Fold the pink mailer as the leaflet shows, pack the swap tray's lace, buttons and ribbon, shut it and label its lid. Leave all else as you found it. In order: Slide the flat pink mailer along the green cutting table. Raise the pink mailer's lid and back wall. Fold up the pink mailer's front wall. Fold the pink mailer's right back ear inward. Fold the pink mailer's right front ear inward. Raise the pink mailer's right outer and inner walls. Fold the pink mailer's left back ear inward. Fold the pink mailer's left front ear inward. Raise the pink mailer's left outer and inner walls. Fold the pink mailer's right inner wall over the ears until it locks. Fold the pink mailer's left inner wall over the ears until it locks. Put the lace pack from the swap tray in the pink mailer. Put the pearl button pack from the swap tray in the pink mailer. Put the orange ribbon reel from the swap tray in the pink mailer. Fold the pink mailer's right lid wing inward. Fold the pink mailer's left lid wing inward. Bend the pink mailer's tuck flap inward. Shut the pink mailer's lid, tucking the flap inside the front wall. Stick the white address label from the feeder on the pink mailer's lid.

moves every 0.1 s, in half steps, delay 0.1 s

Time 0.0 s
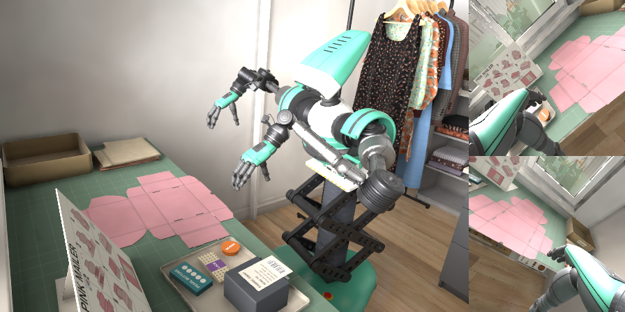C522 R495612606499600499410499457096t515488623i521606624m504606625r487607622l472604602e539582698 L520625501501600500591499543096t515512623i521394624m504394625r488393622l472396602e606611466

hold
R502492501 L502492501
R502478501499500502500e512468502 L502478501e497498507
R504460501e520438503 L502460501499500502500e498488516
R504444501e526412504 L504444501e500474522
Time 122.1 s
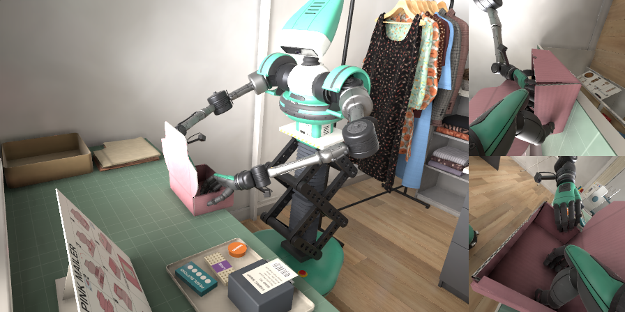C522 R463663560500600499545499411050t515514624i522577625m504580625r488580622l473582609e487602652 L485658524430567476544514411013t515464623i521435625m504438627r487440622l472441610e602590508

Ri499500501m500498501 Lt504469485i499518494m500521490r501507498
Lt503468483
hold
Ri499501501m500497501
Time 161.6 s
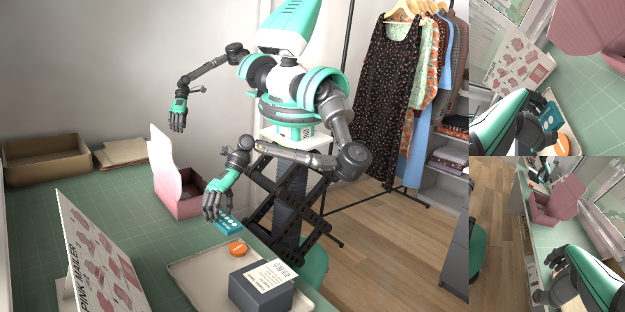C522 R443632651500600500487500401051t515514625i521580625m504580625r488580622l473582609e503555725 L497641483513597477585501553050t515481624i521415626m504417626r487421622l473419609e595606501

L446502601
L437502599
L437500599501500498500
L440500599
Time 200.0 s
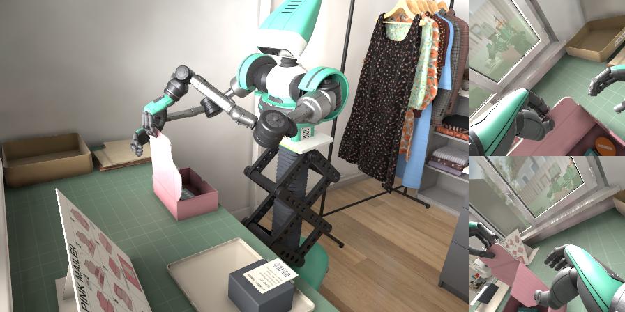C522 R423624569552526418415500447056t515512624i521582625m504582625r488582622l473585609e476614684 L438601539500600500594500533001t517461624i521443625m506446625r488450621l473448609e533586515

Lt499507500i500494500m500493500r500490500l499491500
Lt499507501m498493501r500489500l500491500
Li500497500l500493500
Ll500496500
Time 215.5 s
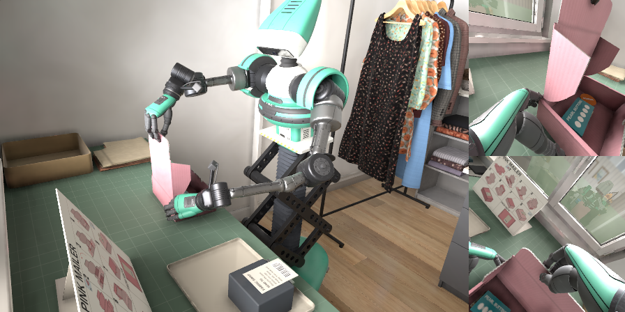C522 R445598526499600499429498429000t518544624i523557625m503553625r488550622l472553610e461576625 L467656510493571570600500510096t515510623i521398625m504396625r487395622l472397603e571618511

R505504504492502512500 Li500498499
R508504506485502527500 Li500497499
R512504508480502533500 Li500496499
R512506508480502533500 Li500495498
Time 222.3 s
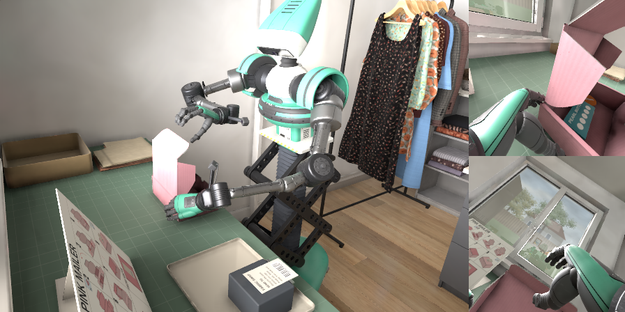C522 R465595538441557443458418461067t515506625i521587626m504588625r487588621l473588609e458592648 L467656510493571570600500510096t515510623i521396625m504396625r487395622l472397603e571618511

R476476485529500472500e491462482
R467482480527502471500e494462479
R464484477529502469500
R464484477529500469500
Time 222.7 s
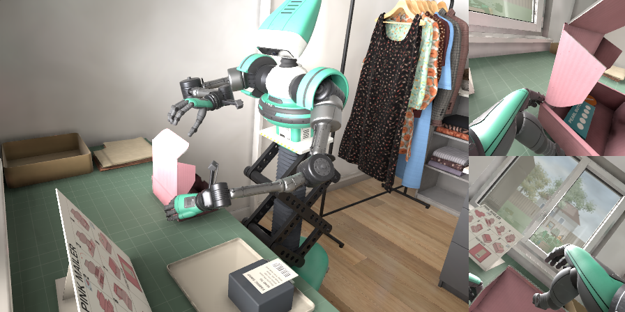C522 R460592535456580459441440446067t515506625i521587626m504588625r487588621l473588609e456583643 L467656510493571570600500510096t515510623i521396625m504396625r487395622l472397603e571618511

R464484477529500469500
R464484477527500471500
R464484477527500471500
R464490477527500471500
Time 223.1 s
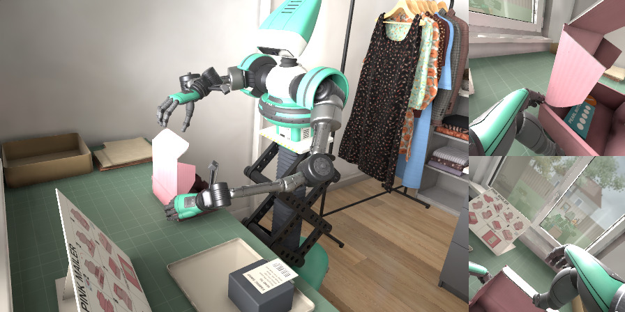C522 R454590531472593474432462437067t515506625i521587626m504588625r487588621l473588609e457579638 L467656511493571570600500510096t515510623i521396625m504396625r487395622l472397603e571618511

R464498475527502471500
R466516472527502471500
R469530468527500471500
R469536468527500471500
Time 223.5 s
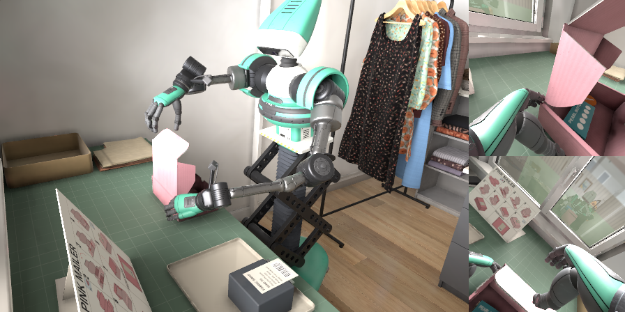C522 R448592526496600496427494432067t515506625i521587626m504588625r487588621l473588609e461574626 L467656510493571570600500510096t515510623i521396625m504396625r487395622l472397603e571618511

R474530475522500477500
R485518487513500488500
hold
hold
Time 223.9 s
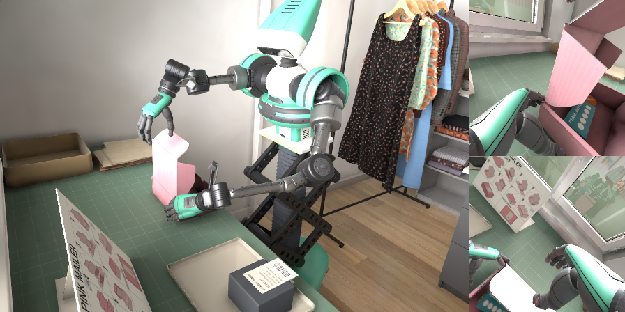C522 R445596523507600507428510432067t515506625i521587626m504588625r487588621l473588609e465572618 L467656510493571570600500510096t515510623i521396625m504396625r487395622l472397603e571618511

hold
R518514507500496500500e492506512 L505498504
R534530513501492498500 L510500506
R541540519504494495500
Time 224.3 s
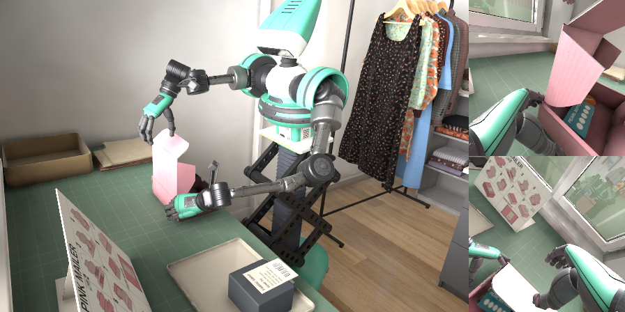C522 R447598524507600507429510430067t515506625i521587626m504588625r487588621l473588609e464572619 L468656511493571570600500510096t515510623i521396625m504396625r487395622l472397603e571618511

R539540522508498491500 L505498504
R536542523508500491500
R533546520506500492500
R527548518508500494500
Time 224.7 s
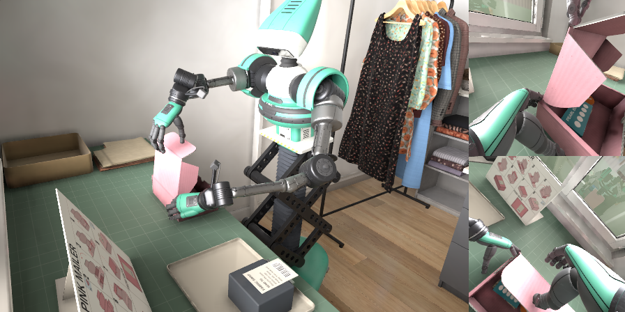C522 R454606528511599511431516430067t515506625i521587626m504588625r487588621l473588609e463577622 L469656511493571570600500510096t515510623i521396625m504396625r487395622l472397603e573619511

R521552515509500492500
R521554512508500494500
R522554514503500497500
R526548519491500508500t500502500e490528533
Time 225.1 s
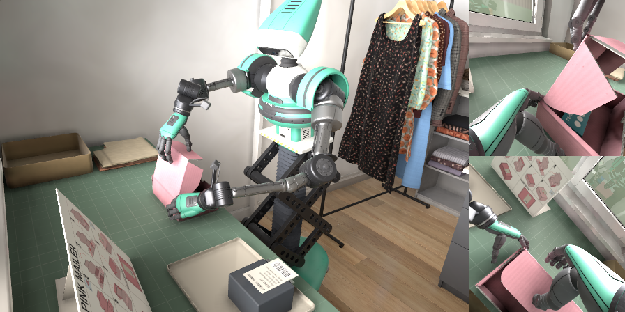C522 R460617531516597516432523431069t515504624i521587626m504588625r487588621l473588609e463584624 L469656511493571570600500510096t515510623i521396625m504396625r487395622l472397603e573619511

R530544523482500519500t500503500
R533544526474498525500t500504500
R535544524471498528500t499505500
R530550523471500528500
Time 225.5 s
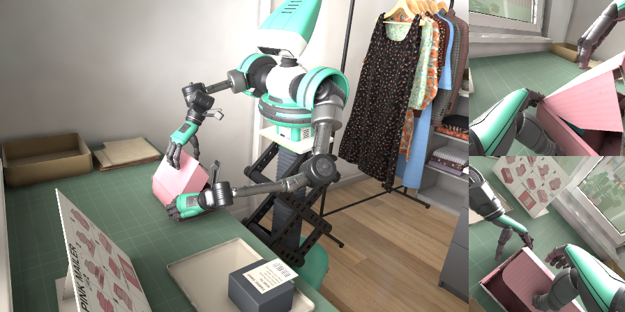C522 R466626535501600501430501429069t515504624i521587626m504588625r487588621l473588609e460590635 L469656512493571570600500510096t515510623i521396625m504396625r487395622l472397603e573619511

R527554520472500526500t499505500
R521556515474498525500
R514552512476498522500t500505500
R509546508481500516500e506526524 Li501501500
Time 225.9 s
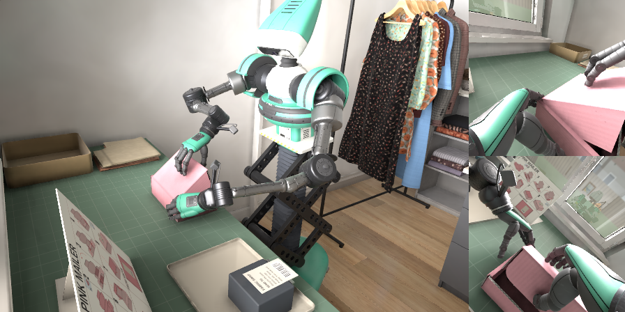C522 R469636538484597484432477430068t514505624i521587626m504588625r487588621l473588609e461598643 L469656511493571570600500510096t515510623i520395624m504396625r487395622l472397603e573619511

R506538505488500511500t501505501
R504524501t501505501
R500512500497500503500 Li501502501
Rt501505500i500500499r500498500l499500500
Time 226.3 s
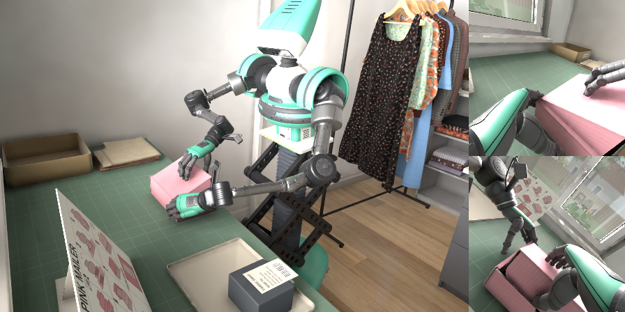C522 R471640539479595478433470432070t514504624i521589626m504588625r487588621l473588609e462601645 L469656511493571570600500510096t515510623i521394624m504396625r487395622l472397603e573619511

Rt501509500i500497500m500498500r500495500l500497500 Li501503501
Rl500497500 Li501504501
R498504499508500494500l500500499
R500506500517500483500l499502498 Li501504501
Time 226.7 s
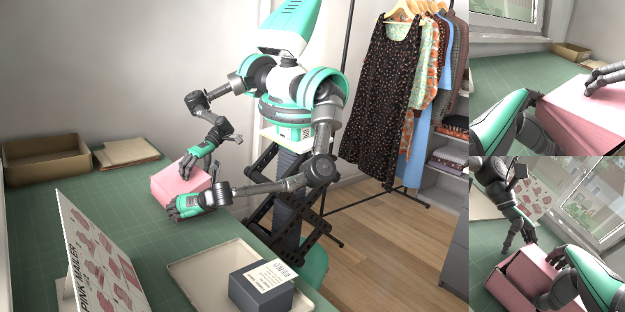C522 R471641539479595478433470432069t514505624i521589625m504588625r487584621l474582611e462601645 L469656511493571570600500510096t515510623i521395624m504396625r487395622l472397603e573619511

R503510500528500474500m500497500 Li500504501
R506514502530500471500t499507500
R509514505532500469500t500508500i500496500m500496500r500499500l499500500 Li500504501
R512514508532500469500t500505500i500497500l500499500 Li500505501
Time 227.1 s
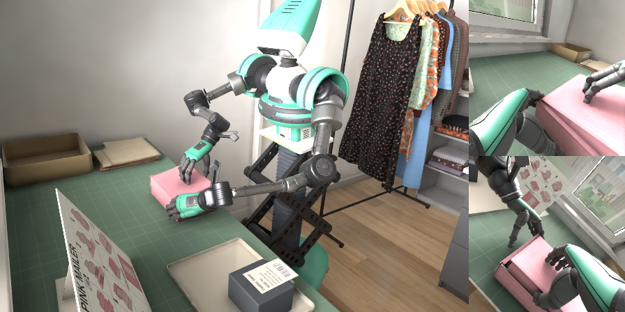C522 R473643540498600498430497429063t515510625i521587625m504588625r487583622l472585609e462599640 L469656511493571570600500510096t515510623i521397624m504396625r487395622l472397603e573619511

R510510506525500477500r500498500l500498500e502488473 Li500507502
R506506502513500488500t499494500i501500500m500501500r500504500l500505500 Li500500501
Rt499493500i501501500m500503500r500506500l500504500 Li500497500
Li500497499
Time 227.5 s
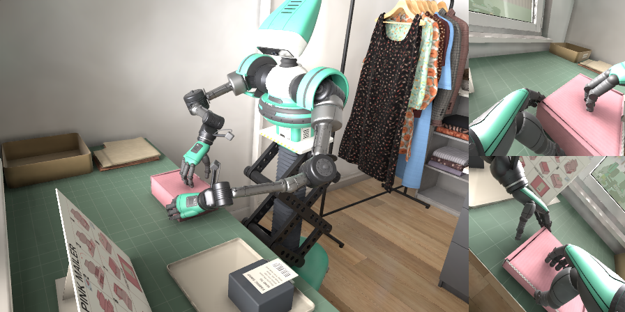C522 R474644541509599509431512429063t515509625i521587625m504586625r487586622l472588609e462598637 L469656511493571570600500510096t515510623i521398626m504396625r487395622l472397603e573619511

Rt500498500l500502500 Li500498499
Li500498499
R500500500 Li500496499
hold
Li500496499
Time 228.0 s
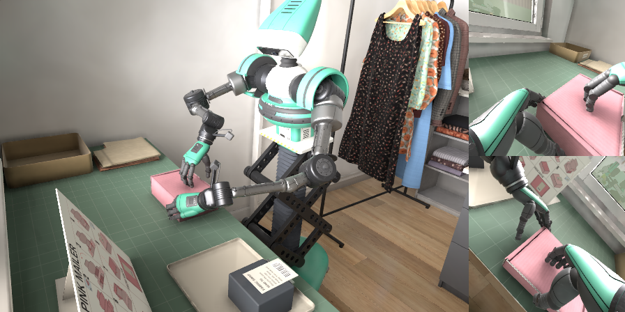C522 R474644541509599509431513429066t515506625i521588625m504588625r487588622l472590609e462598637 L469656512493571570600500510096t515510623i521398625m504396625r487395622l472397603e573619511

hold
Li499500500
Li500501500
R500504500
hold
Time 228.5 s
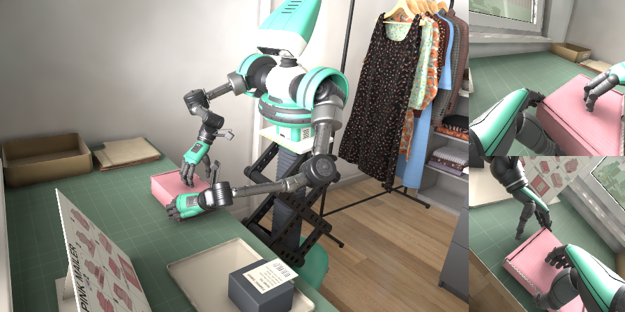C522 R474644541509599509431513429066t515506625i521588625m504588625r487588622l472590609e462598637 L469656512493571570600500510096t515510623i521397625m504396625r487395622l472397603e573619511

R500506500 Li500499500
Ri500499501
hold
hold
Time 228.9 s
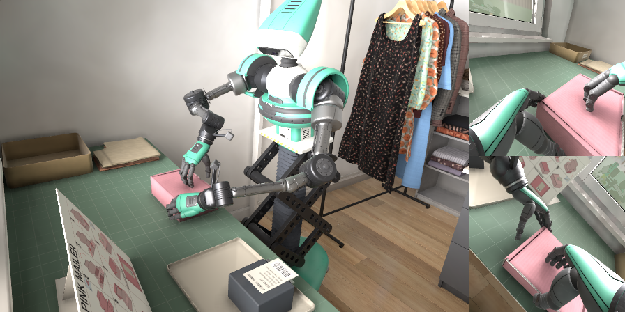C522 R474644541509599508431512429066t515506625i521587626m504588625r487588622l472590609e462598637 L469656512493571570600500510096t515510623i521395625m504396625r487395622l472397603e573619511

R500476500i501500500m500499500r500499500l500499500 L500496484500490500500t500497501i500501500m500501500r500501500l500501500
R495450503500498500500t500504500i500497500m500495501r500495500l500495500 L500488469500482500500t500489501i500506501m500507500r500506500l500505503
R469438518496488502500l500495500 L507474461500482500500t500485501i500511501m500512500r500512500l500509504
R442452543495478503500t500504500i500497500m500495500r500495500l500495500 L514458465500490500500t500488500i500513500m500512500r500512500l500511504
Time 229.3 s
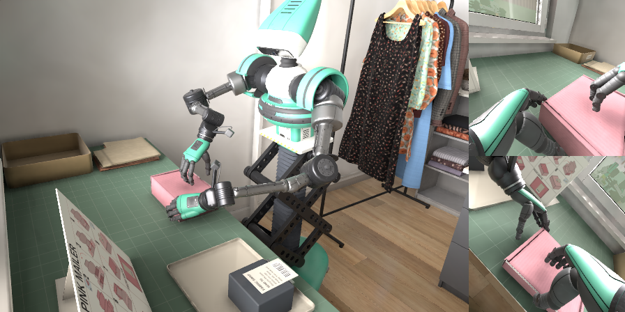C522 R474638542509599508431512428062t515508625i521585626m504585625r487585622l473586609e461595639 L469655507488571570598500517087t515503625i521400626m504401625r488399622l472402605e576618510

R420462560490470505500t500504500i500497500m500495500r500495500l500495500 L519448469500496500500t500489500i500510500m500512500r500511500
R410466565489466507500t500504500i500497500m500495500r500495500l500495500e482472608 L520444470t500488500i500510500m500512500r500512500l500509501
R407468566489464507500t500504500i500496500m500495500r500495500l500495500 L520444470t500486500i500511500m500512500r500512500l500511501
R409468564490464505500t500504500i500496500m500495500r500495500l500495500 L522444468499500502500t500489500i500510500m500512500r500512500l500513500
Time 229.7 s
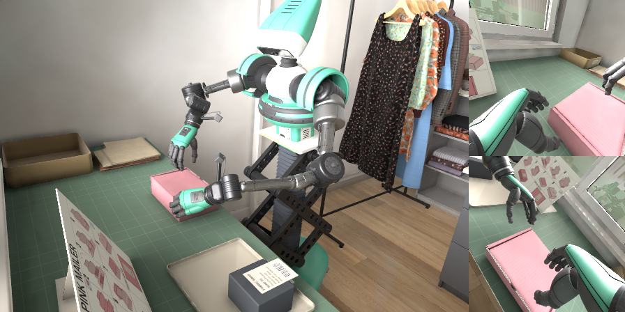C522 R458630553503600503448504415052t515513625i521582626m504578626r487579622l473579609e457590659 L472645501486571569598500520055t515487625i521416626m504417625r488416622l472415609e579615506

R426476556492470504500t500504500i500495500m500495500r500495500l500495500 L522450474490498505500t500497500i500511500m500505500r500510500l500505500
R441484545495476503500t500504500i500494500m500495500r500495500l500495500 L523458483481494507500t500498500i500506500m500505500r500505500l500504500
R457492532499482502500t500505500i500494500m500494500r500495500l500495500 L523464491471492509500t500501500i500501500m500501500r500503500l500502500
R465496526500486500500t500505500i500493500m500494500r500495500l500495500 L524468494467490511500t500491498i500504499m500504499
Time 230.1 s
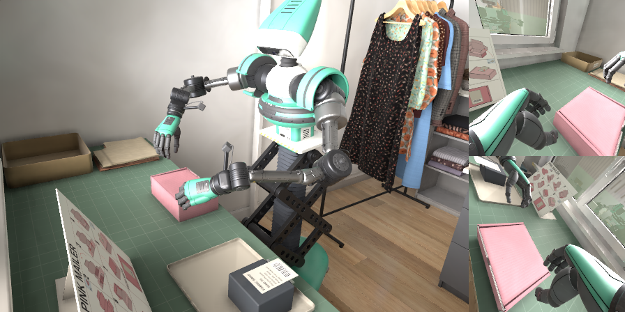C522 R443626563500600498466498406041t515518625i521575626m504572626r487572622l473573609e458587672 L476636496481576562597505523038t515480625i521427626m504426625r488427622l472424609e587612504

R472496521500488500500t500505500i500493500m500494500r500495500l500495500 L524468494464490514500t500498500i500502500m500502500
R473498522500490500500t500505500i500493500m500494500r500495500l500495500 L522468495463490513500t500494499i500505499m500502500
R473500522500490500500t500505500i500493500m500494500r500495500l500495500 L522468495463490513500t500502500i500499500
R472498524500490500500t500505500i500493500m500494500r500495500l500495500 L523470498463490513500t500502500i500499500
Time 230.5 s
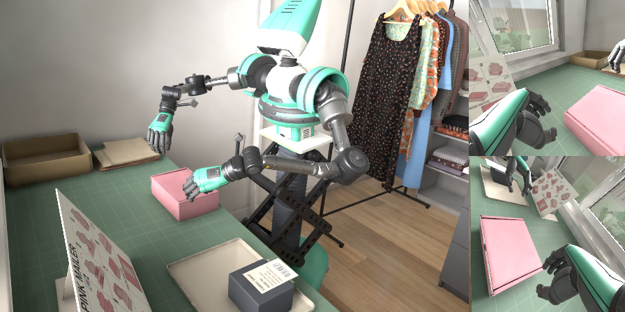C522 R438625568500600498473498404026t515524625i521566626m504564626r487566622l473567609e458586675 L481630494470587539594520526030t515475624i521431625m504429625r488428622l472426609e599608502

R472498524500488500500t500506500i500493500m500494500r500495500l500495500 L523472498464490514500
R471498522500488500500t500506500i500492500m500494500r500495500l500495500 L523472498463490513500
R472498521501488498500t500506500i500492500m500494500r500495500l500495500 L521472497463490513500
R472498521501490498500t500506500i500492499m500494500r500495500l500495500 L521472497463490513500
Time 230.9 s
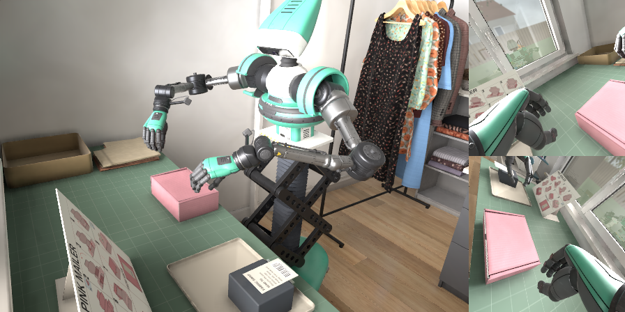C522 R432625572500600498482498402011t515531625i521557626m504556626r487559622l473560609e459586677 L485624492460591514590536526033t515477624i521429625m504429625r488428622l472426609e609603503

R473498522500490500500t500506500m500495500r500495500l500495500 L522476495464490514500
R475498521500490500500t500506499m500497499r500495500l500495500 L529478491467490514500
R484498513t500506500r500496500 L549492473476490516500
Rt500505500 L569506453484488518500e572512551
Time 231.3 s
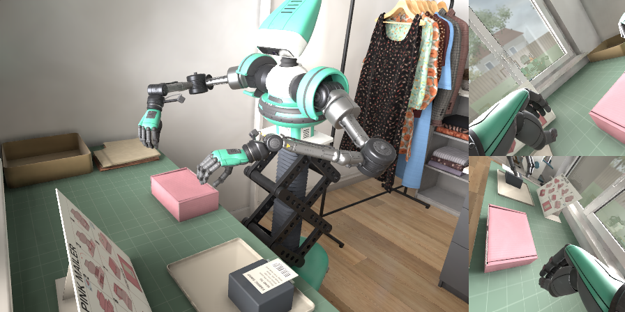C522 R427625576501600499488499401000t515538624i521551625m504550625r487553622l473554609e459586678 L489619490451586489584550522033t515477624i521429625m504429625r488428622l472426609e619602507

Rt500503500i500499500 L584518438489486519500
Rt501512495i499493497m500497499 L594522430490484521500
Rt502523489i499486494m501494497 L598522428490484521500
Rt503523489 L599522427489484522500
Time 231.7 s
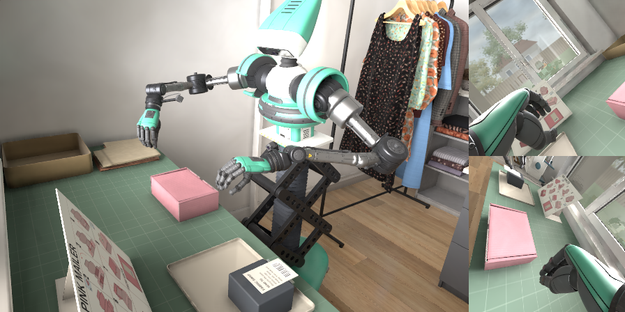C522 R426625576501600499489499401000t515542624i521551626m504549625r487551622l473553609e459586678 L505621478440577478573564524033t515477624i521429625m504429625r488428622l472426609e634604520

Rt502514494i498490496m500497498 L598520425489484522500
Rt500504498i498496498m500499500 L598522425489484522500
Rt500499500i499498499m500501501 L595522426489484522500
L596522427491484523500
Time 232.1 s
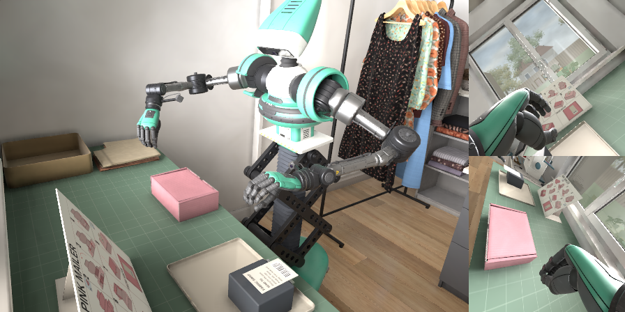C522 R426625576501600499489499401000t515543623i522551626m504549625r487551622l473553609e459586678 L524625463432565466560576525033t515477624i521429625m504429625r488428622l472426609e644595525

L596520427491484523500
L596520427491484523500
L595522428489482522500
L594522430490484521500
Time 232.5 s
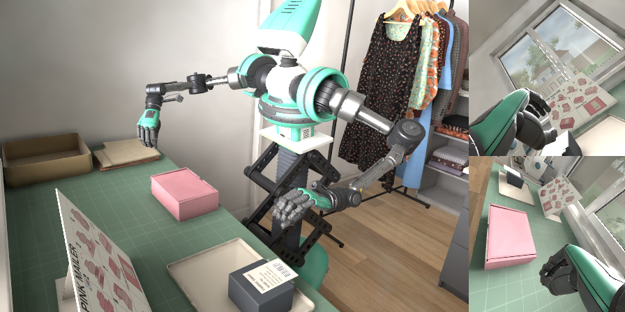C522 R426625576501600499489499401000t515542623i522551626m504549625r487551622l473553609e459586678 L543628449427551455544586525033t515477624i521429625m504429625r488428622l472426609e646594527

L567514449493488515500
L532506475496494507500
R499500502
hold
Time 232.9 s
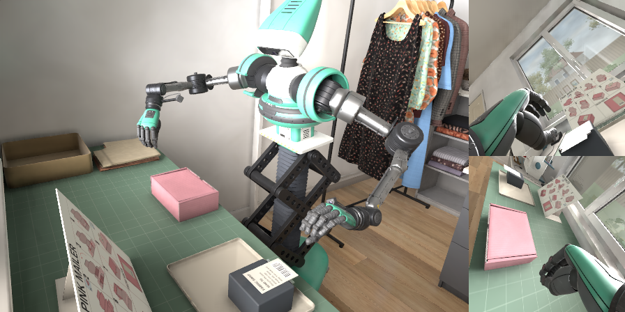C522 R426625576500600499489499401000t515542623i522551626m504549625r487551622l473553609e459586678 L554630440426542448535591524033t515477624i521429625m504429625r488428622l472426609e645596527

hold
L491528492
L482556487e471522473
L476572482e459530465
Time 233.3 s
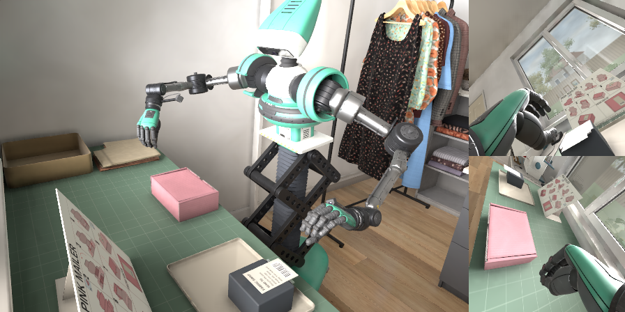C522 R426625576500600499489499401000t515542623i522551626m504549625r487551622l473553609e459586678 L553632440426542447535591524033t515477624i521429625m504429625r488428622l472426609e644597527

L476568482e458534469
Re500494503 L471554481e457534474
L468540478e460530476
L467522477e464522480
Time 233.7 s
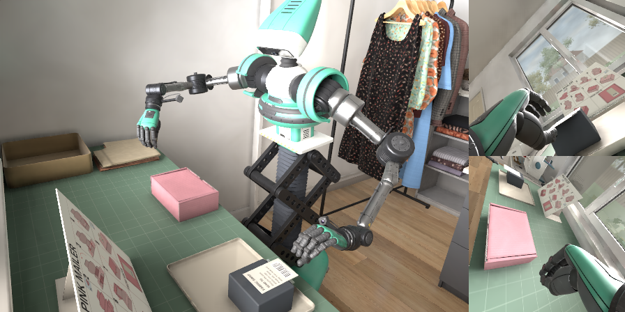C522 R426625576500600499489499401000t515542623i522551626m504549625r487551622l473553609e459585678 L547646435426542447534591524033t515477624i521429625m504429625r488428622l472426609e633604519

L468516478e467518483
Ri499497499 L468504478
L473502480
R502500501 L483502489
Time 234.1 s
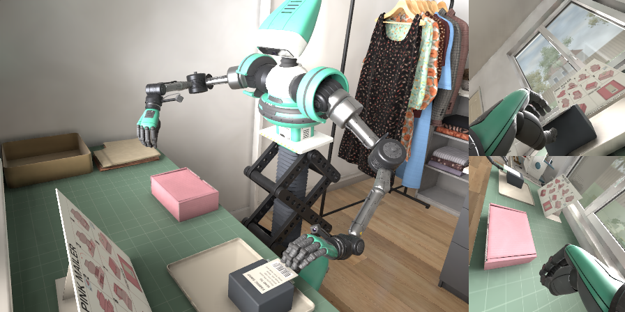C522 R426625576500600499489499401000t515542623i522551626m504549625r487551622l473553609e459585678 L541649431426542447535591524033t515477624i521429625m504429625r488428622l472426609e627608516

hold
hold
hold
hold
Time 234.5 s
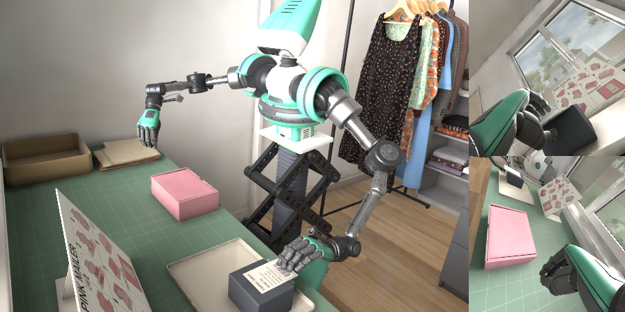C522 R426625576500600499489499401000t515541624i522551626m504549625r487551622l473553609e459585678 L539649430426542447535591524033t515477624i521429625m504429625r488428622l472426609e626608516

Lt500496500i500505500m500505500r500505500l500505500
hold
Li500505500m500505500r500506500l500505500
Lt500497500i500505500m500505500r500506500l500505500
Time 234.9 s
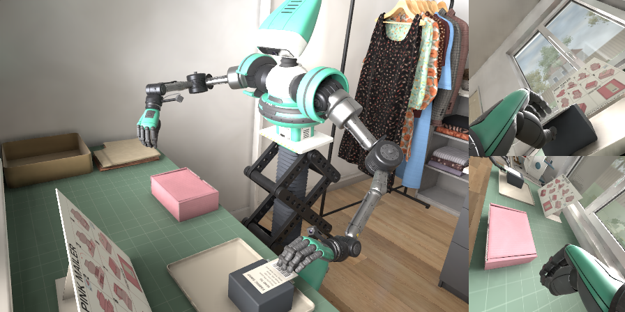C522 R426625576501600499489499401000t515541624i522551626m504549625r487551622l473553609e459585678 L539649430426542447535591524025t515474624i521434625m504434625r488433622l472431609e626608516

Lt500497500i500505500m500505500r500506500l500505500
Lt500497500i500505500m500505500r500506500l500505500
Lt500497500i500505500m500505500r500506500l500505500
Lt500496500i500505500m500505500r500506500l500505500
